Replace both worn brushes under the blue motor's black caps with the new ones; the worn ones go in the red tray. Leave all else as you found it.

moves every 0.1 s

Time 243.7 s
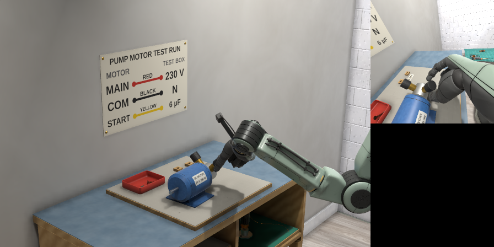C517 R528654644443571543564506576011t503535649i537576650m508554584r486550575e619654590

Rt503512499i498489498
Rt511514498i493486496
Rt512514498i492485495
Rt514508499i494489496
Ri494489496
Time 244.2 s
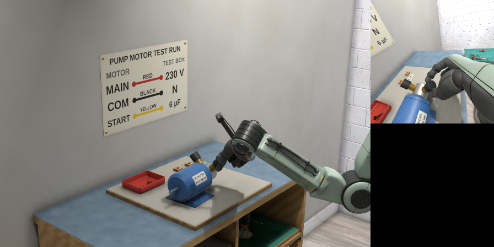C517 R528654644443571543565506576000t504542648i536570650m508554584r486550575e619654590

Rt514509498i493489495
Rt514510497i492489495
Rt515512497i492488495
Rt515513496i493487495
Rt514515495i494486495
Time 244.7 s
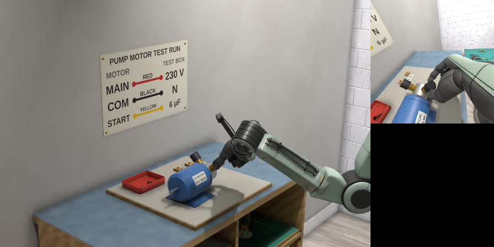C517 R528654644443571543565506576010t512536649i527575650m508554584r486550575e619654590

R499500500t512516495
Rt510517495
Rt502498500i499502500
Rt500495500i499505500
Rt498496500i502504500
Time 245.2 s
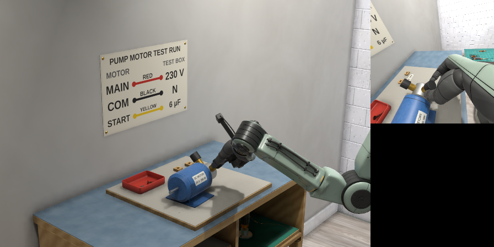C517 R528654644443571543564506576015t520532649i521579650m508554584r486550575e619654590

Rt492499500i508501500
Rt485504500i513496500
Rt484508499i515492499
Rt489509499i510492499
Rt499510500i502491499
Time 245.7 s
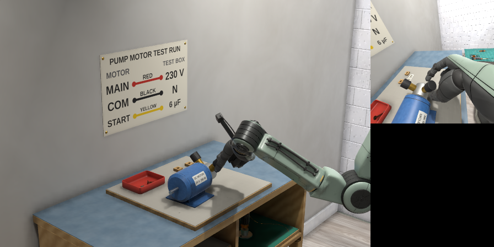C517 R528654644443571543564506576007t502537648i538573649m508554584r486550575e619654590

Rt508513499i494487497
Rt513515498i492485496
Rt513509499i493489496
Rt513508499
Rt514509498i493489495
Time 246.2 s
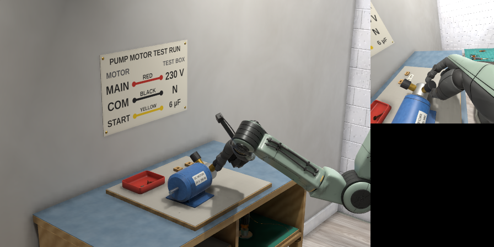C517 R528654644443571543565506576003t506541649i535570650m508554584r486550575e619654590

Rt514510497i493489495
Rt514512497i492488495
Rt514513496i493487495
Rt513515495i494486495
Rt513516495i496485495
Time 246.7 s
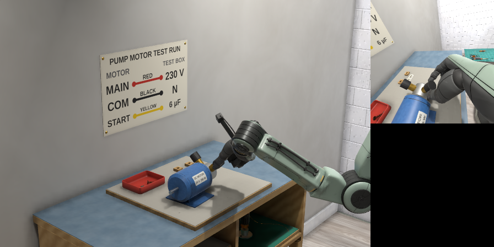C517 R528654644443571543565506576010t513535649i526575650m508554584r486550575e619654590

hold
Rt503499499i498501499
Rt500496499i499504500
Rt499496499i500504499
R500500500t494498500i505502500
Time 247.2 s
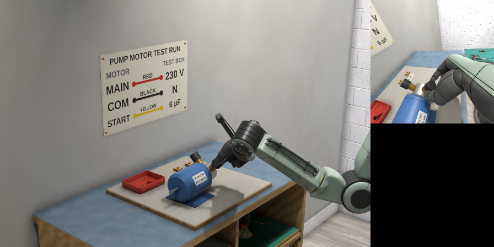C517 R528654644443571543564506576017t520531648i521580650m508554584r486550575e619654590

Rt488502500i512499500
Rt484507500i516494500
Rt486509500i513492500
Rt495510500i505491499
Rt505512500i496488498
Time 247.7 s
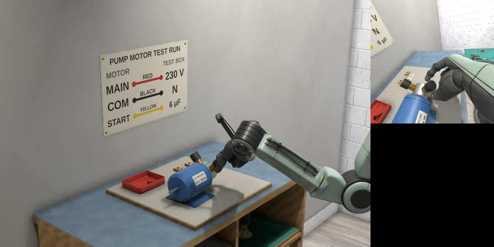C517 R528654644443571543564506576005t501539649i539572650m508554584r486550575e619654590

Rt512515498i492485496
Rt514509499
Ri494489496
Rt513509499i493489496
Rt513510498i493489495
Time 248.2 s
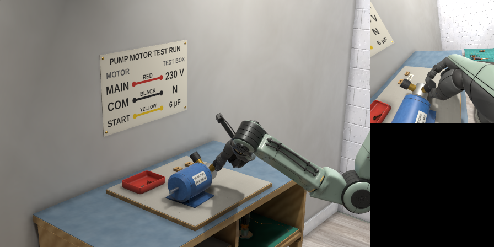C517 R528654644443571543565506576003t506540649i535571650m508554584r486550575e619654590

Rt514511497i493488495
Rt515512495i493488494
Rt514514495i493487494
Rt513515495
Rt511517495i497485495
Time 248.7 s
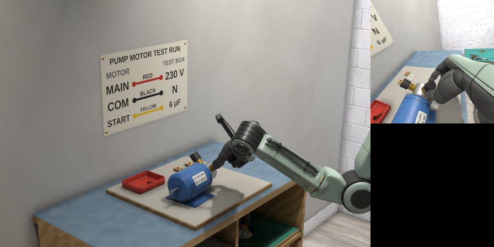C517 R528654644444571543565506576011t516535649i524576650m508554584r486550575e619654590

Rt504499500i497500500
Rt502497499i498503500
Rt501495500i499504500
Rt499497500i503503500
Rt491500500i509500500
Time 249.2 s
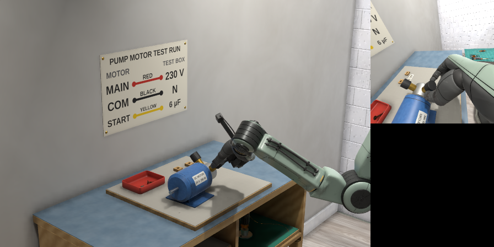C517 R528654644443571543564506576018t519530649i521580650m508554584r486550575e619654590

Rt485505500i515495500
Rt484509500i515492500
Rt491509500i508491500
Rt501511499i499490498
Rt510514498i493486496
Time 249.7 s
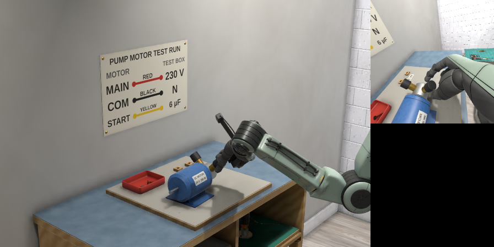C517 R528654644443571543564506576003t502541649i538570650m508554584r486550575e619654590

Rt512515498i492485495
Rt513509499i493489496
Rt514508499
Rt514509498i493489495
Rt514511497i493488495
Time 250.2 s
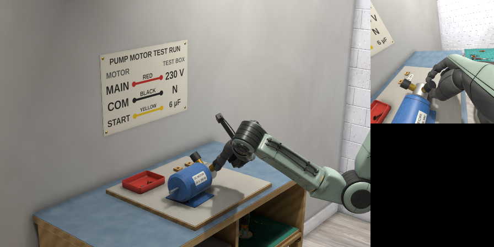C517 R528654644443571543565506576005t507539649i534572650m508554584r486550575e619654590

Rt514512496i493487494
Rt514513495i494487494
Rt513515495i495486494
Rt512516495i496485495
hold
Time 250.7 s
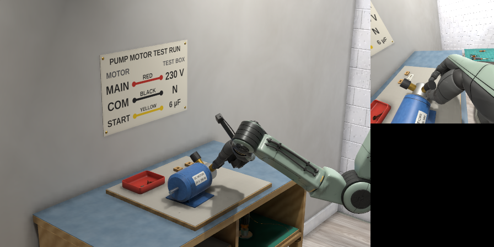C517 R528654644443571543564506576011t517535649i524576650m508554584r486550575e619654590

Rt502498500i497502500
Rt501495500i499504500
Rt499496500i500504500
R500500500t493498500i506502500
Rt487503500i513498500
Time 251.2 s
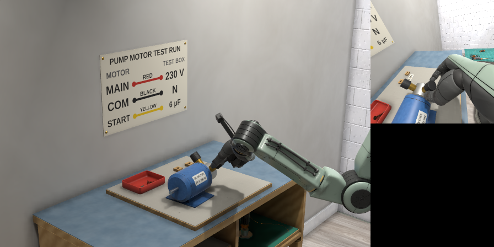C517 R528654644443571543564506576018t517530649i523581650m508554584r486550575e619654590

Rt484507500i516493500
Rt488509500i511491500
Rt497510499i503490499
Rt507513499i495487497
Rt512515498i492485495
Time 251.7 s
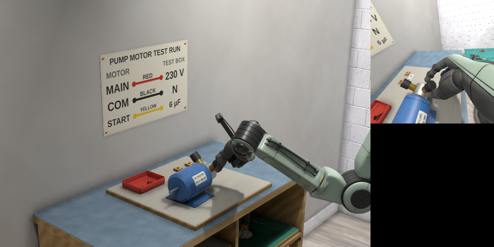C517 R528654644443571543564506576001t503542649i538569650m508554584r486550575e619654590

Rt513509499i493488496
Rt513509499i494489496
Rt513509498i493489495
Rt514510497i493489495
Rt514511497i492488495
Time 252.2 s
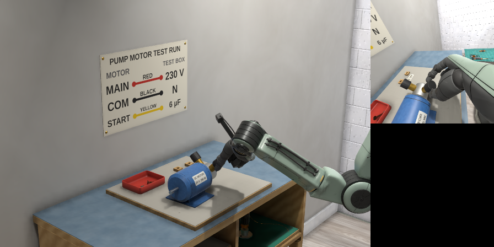C517 R528654644443571543564506576005t508539649i533572650m508554584r486550575e619654590

Rt515513496i493487495
Rt514514495i493486494
Rt512516495
Rt510517495i498484495
Rt502499500i498501500
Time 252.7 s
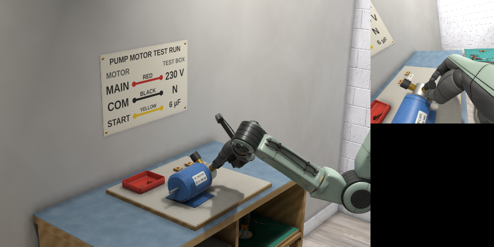C517 R528654644444571543565506576012t519535649i522576650m508554584r486550575e619654590

Rt501496499i499504500
Rt500495499i500504499
Rt496497500i504502500
Rt489501500i510499500
Rt484506500i515495500
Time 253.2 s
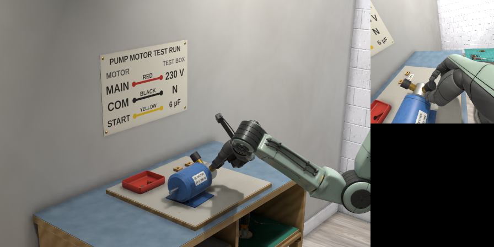C517 R528654644443571543564506576018t515530649i526580650m508554584r486550575e619654590

Rt485509500i514492500
Rt493510500i507491500
Rt503512499i498488498
Rt511515499i492485496
Rt512514498i492485495
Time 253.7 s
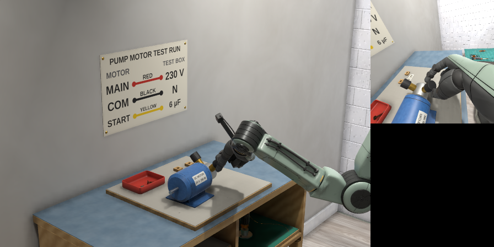C517 R528654644443571543564506576000t504543648i537569650m508554584r486550575e619654590

R500500500t513508499i493489496
Rt514508499
Rt514509498i492489495
Rt514510497
Rt515512496i493488494
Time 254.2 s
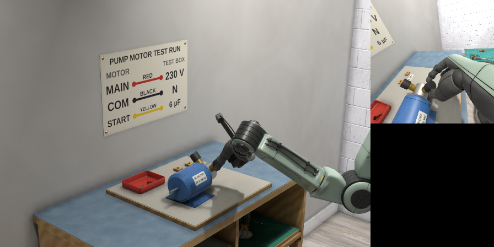C517 R528654644443571543565506576006t508538649i532573650m508554584r486550575e619654590

Rt514514495i493487494
Rt514515495i494486494
Rt512516495i495485495
Rt510517495
Rt501498500i498502500
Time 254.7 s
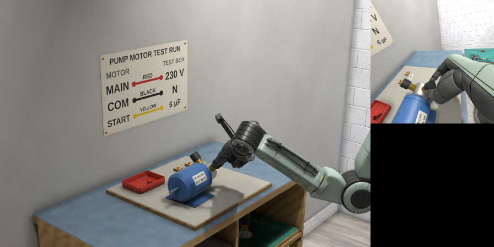C517 R528654644443571543564506576012t520535649i521577650m508554584r486550575e619654590

Rt499495500i500505500
Rt497495500i502504500
Rt492498500i508501500
Rt486504500i514496500
Rt484508500i515492500
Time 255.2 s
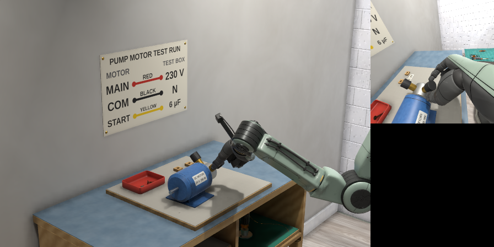C517 R528654644443571543564506576018t514530649i526580650m508554584r486550575e619654590

Rt489510499i510491499
Rt499511499i501490498
Rt508514499i494487497
Rt512514498i492485496
Rt513509500i493489497
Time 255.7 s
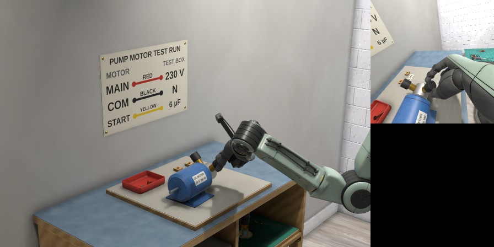C517 R528654644443571543565506576000t504543648i536569650m508554584r486550575e619654590

Rt514508499i494489496
Rt514509498i493489495
Rt514510497i493489495
Rt514512496i493488494
Rt514513495i493487494
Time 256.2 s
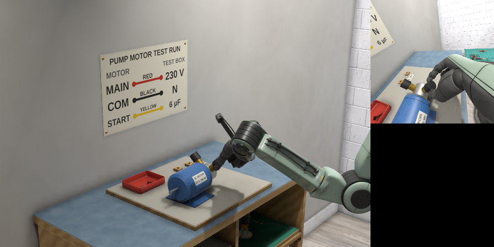C517 R528654644443571543565506576008t510537649i530574650m508554584r486550575e619654590

Rt514515495i494486494
Rt513516495i496485495
Ri498484495
Rt503499500i498501500
Rt501496500i499504500
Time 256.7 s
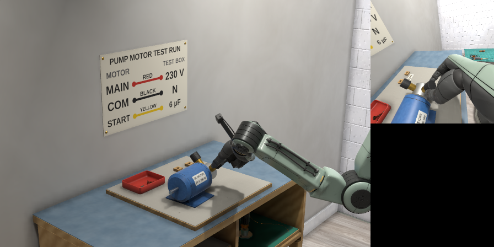C517 R528654644444571543565506576013t520534649i521577650m508554584r486550575e619654590

Rt499495500i500504500
Rt495497500i505502500
Rt488502500i512498500
Rt483507500i515494500
Rt486509499i513492499
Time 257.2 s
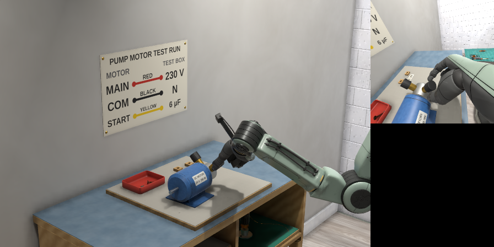C517 R528654644443571543564506576016t511531649i530579650m508554584r486550575e619654590

Rt495510499i505491499
Rt506512499i497488498
Rt512515499i492485496
Rt514509500
Ri493489496
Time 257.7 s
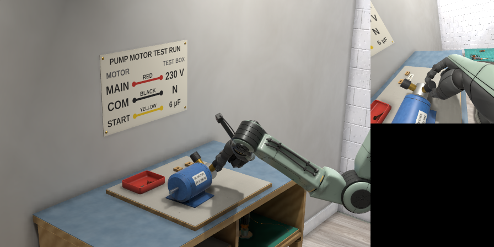C517 R528654644443571543564506576001t505542649i536569650m508554584r486550575e619654590

Rt513509498
Rt513510497i493489495
Rt514511496i493488494
Rt514512496i492488494
Rt514514496i493487495
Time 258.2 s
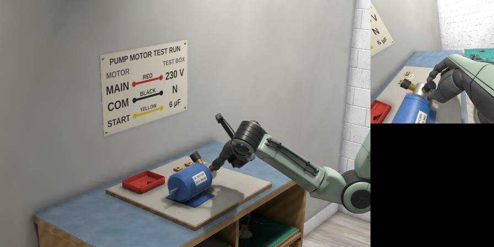C517 R528654644443571543565506576009t511537649i529574650m508554584r486550575e619654590

Rt513515495i494486495
hold
Rt504500499i497501500
Rt502497500i499503500
Rt501496500i500504500
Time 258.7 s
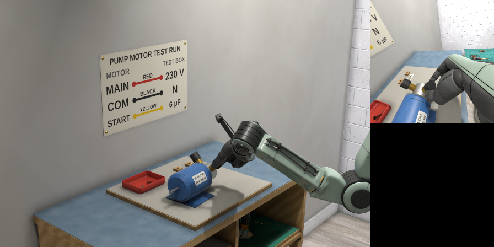C517 R528654644443571543565506576014t519533649i521578650m508554584r486550575e619654590

R500500500t498497500i503503500
Rt491500500i509500500
Rt484505500i514495500
Rt484509500i514492500
Rt491509499i508491499
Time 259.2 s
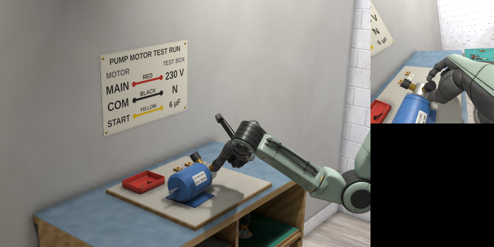C517 R528654644443571543564506576012t504535649i536576650m508554584r486550575e619654590

Rt502511499i500490498
Rt510514498i494486496
Rt512514498i492485495
Rt513509500i493489497
Rt513508499i493489496
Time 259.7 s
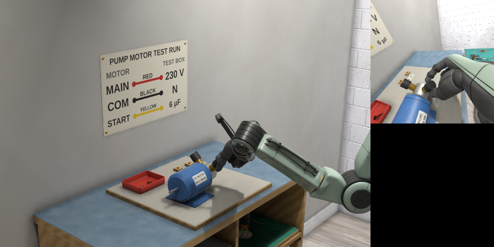C517 R528654644443571543564506576001t505542648i536570650m508554584r486550575e619654590

Rt514509498i493489495
Rt514511497i493488495
Rt514512496i493488494
Rt514513495i493487494
Rt513515495i494486494
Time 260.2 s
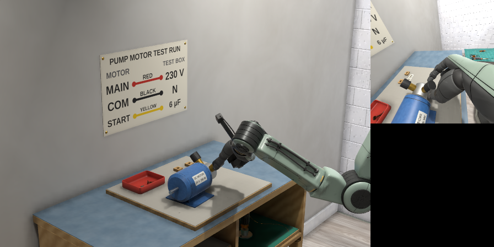C517 R528654644443571543564506576010t513536649i528575650m508554584r486550575e619654590

Rt512516495i496485495
Ri498485495
Rt502498500i497502500
Rt501496499i499505500
Rt499496499i501504500
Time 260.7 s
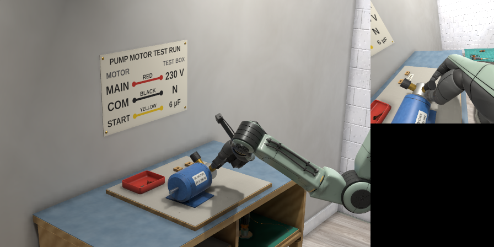C517 R528654644443571543564506576015t519532649i520579650m508554584r486550575e619654590

R500500500t494498500i507502500
Rt487502500i513497500
Rt483507500i515493500
Rt487510500i511491500
Rt497511500i503491499
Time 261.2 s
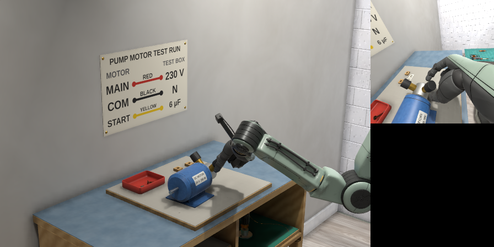C517 R528654644443571543564506576012t504535648i536576650m508554584r486550575e619654590

Rt507513499i495487497
Rt512515498i492485495
Rt514509499i493488496
R500500500i494489496
Rt514508499i493489496
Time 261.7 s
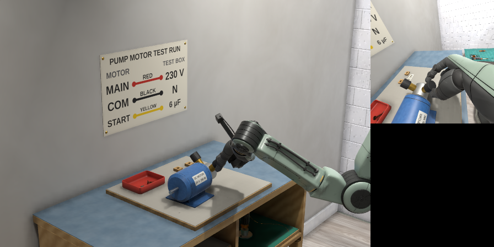C517 R528654644443571543565506576002t505541649i535571650m508554584r486550575e619654590

Rt514510498i493488495
Rt515511497i493488495
Rt514513495i493487494
Rt514514495i494486494
Rt513515495i495485495
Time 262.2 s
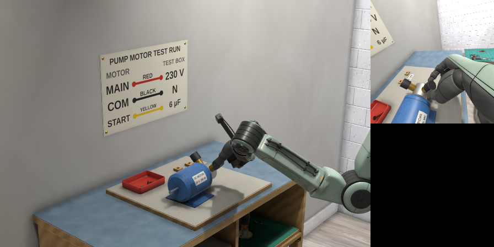C517 R528654644443571543564506576010t513536649i527575650m508554584r486550575e619654590

Rt511517495
Rt503499500i497501500
Rt501496500i499504500
Rt500495499i499504499
Rt497497499i504502499
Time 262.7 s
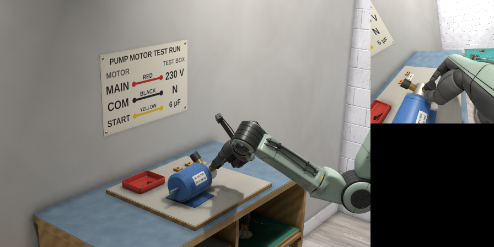C517 R528654644443571543564506576016t519532649i521579650m508554584r486550575e619654590

Rt489501500i510499500
Rt484506500i515495500
Rt485509500i514492500
Rt493510500i507491500
Rt503512499i498489498
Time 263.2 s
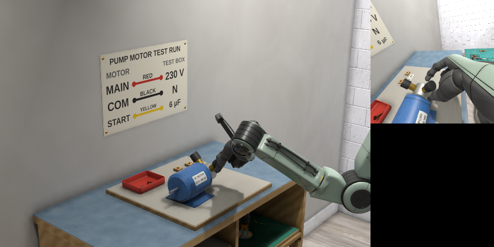C517 R528654644443571543564506576009t502537648i538574650m508554584r486550575e619654590

Rt511515499i493485496
Rt512514498i492485495
Rt513508499i493489496
Rt514508499
Rt514509498i493489495
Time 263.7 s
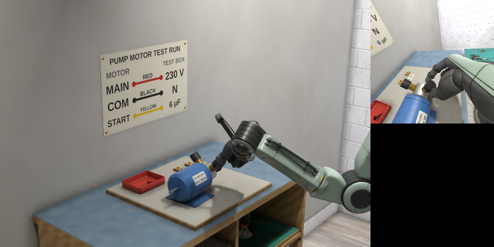C517 R528654644443571543565506576003t506541649i535570650m508554584r486550575e619654590

Rt515511497i493489495
Rt515512496i493488494
Rt515513495i493487494
Rt515514495i494486494
Ri495485495
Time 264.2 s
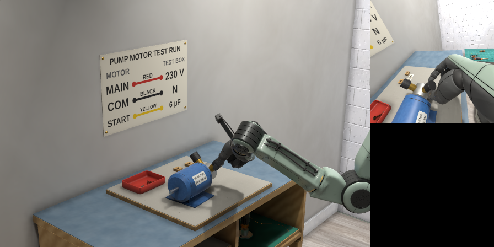C517 R528654644443571543564506576009t511536648i527575650m508554584r486550575e619654590

hold
Rt507497500i497503500
Rt507495500i499506500
Rt504496500i501505500
Rt494499500i508501500
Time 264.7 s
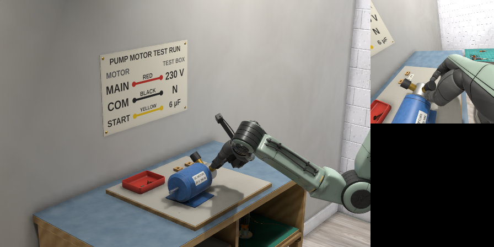C517 R528654644443571543564506576017t519531648i521580650m508554584r486550575e619654590

Rt486503500i514496500
Rt484508500i515492500
Rt489509500i510492500
Rt499511500i501490499
Rt508514499i494487497
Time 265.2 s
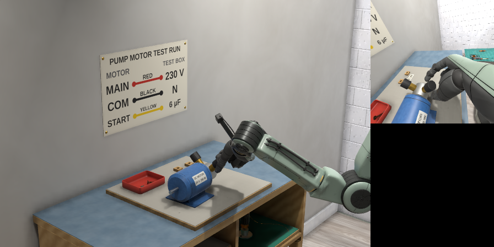C517 R528654644443571543564506576006t501539648i539572650m508554584r486550575e619654590

Rt513515498i492485495
Rt513509499i493489496
Rt514508499
Rt514508499i493489496
Rt515509498i493489495
Rt517510497i493489495
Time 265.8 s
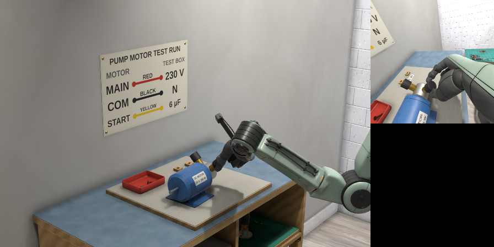C517 R528654644443571543564505576003t505541648i532572650m508554584r486550575e619654590

R500501499499500500500t518510497i493488495
Rt518511497i493487495
Rt518512497i494486495
Rt518513496
Rt512511497i500488496
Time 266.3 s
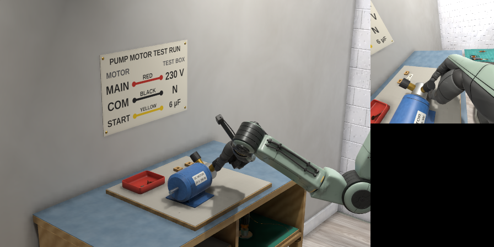C517 R528655644444571542564505576007t510539647i522575650m508554584r486550575e619654590

Rt511501499i500497498
Rt510493502i499505500
Rt510492501i499506500
hold
hold
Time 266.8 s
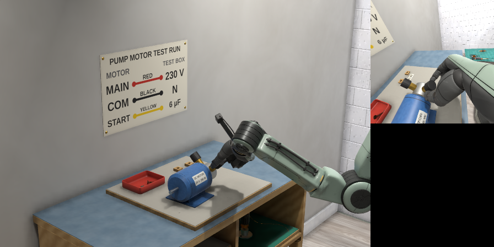C517 R527654644443571542564506576018t520530648i521581650m508554584r486550575e619654590

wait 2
Rm500499501r500500501
Rt500500501i499501500m499498505r501498504
Rr501498504
R503496498t500496501i499505501
R514480491t500493500i499508500r500500501
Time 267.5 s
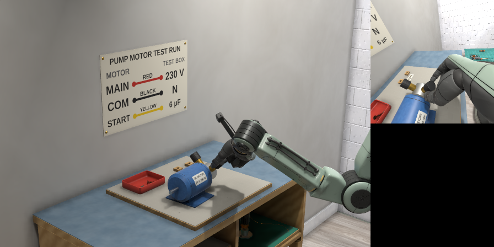C517 R529653643443571542564506576021t520528649i520584650m508552589r487548579e619654590

R522467485500498499500t500490500i499510500m500500501
R518468491498490493500t500490500i500510500
R509474501497482488500i500506500
R503477507498478487500
R501477508500476488500
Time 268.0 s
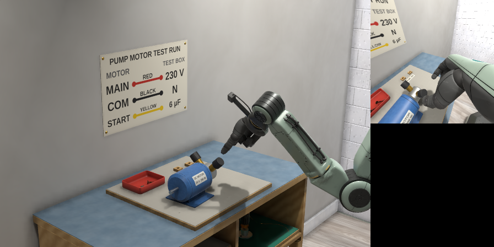C517 R535638641447581524541500591038t519517649i520595650m508552590r487548579e618654591

R502477507502476488500
R503477506504476489500
R502478506506477490500
R501481506507479491500
R501489503504488494500
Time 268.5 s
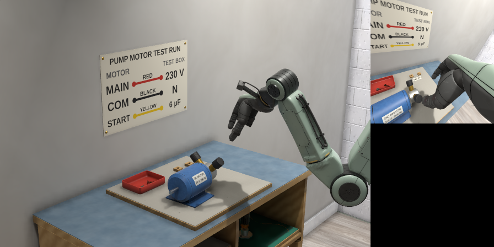C517 R537626644456589512499487599038t519517649i520595650m508552590r487548579e614652596

hold
R500500500
hold
hold
hold
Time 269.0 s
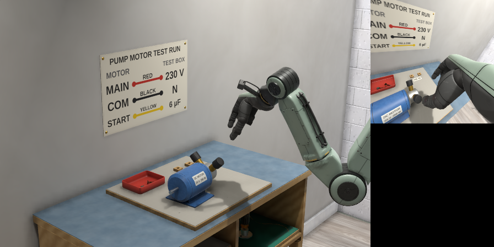C517 R537626644456589511499487599038t519517649i520595650m508552590r487548579e614652597

hold
hold
hold
hold
hold
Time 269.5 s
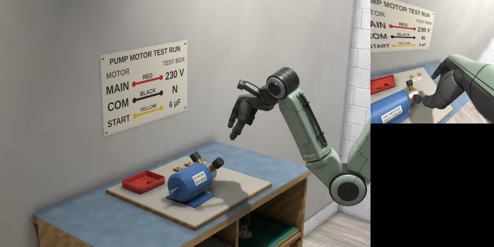C517 R537626644456589512499487599038t519517649i520595650m508552590r487548579e614652597

done
